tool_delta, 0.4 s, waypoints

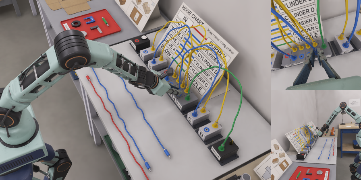R 190 1037 881, 64 70 32, 45 0 -89, 12. Base. Camera 1121, 0 76 65, 100 0 0

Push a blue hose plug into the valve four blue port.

R490500508500497500488 B500500500
